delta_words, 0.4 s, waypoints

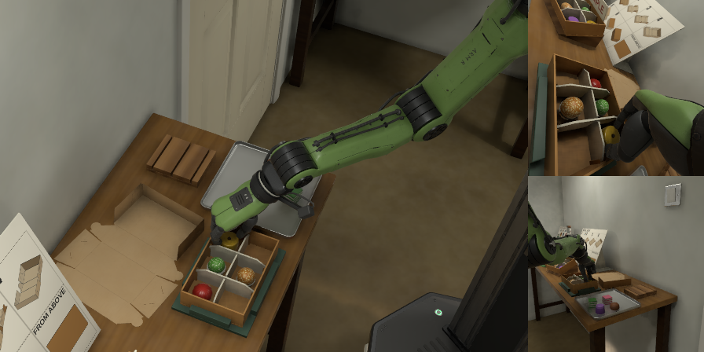R 36 1224 926, -8 98 17, -91 0 -41, 18, tips 15 23 124, 15 68 126, 7 44 68, -10 41 60. Base. Camera 2074, 6 75 66, 100 -8 0

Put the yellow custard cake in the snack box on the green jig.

R up 2 open 3t500498500i500502500m500500501r500500500 B500500500
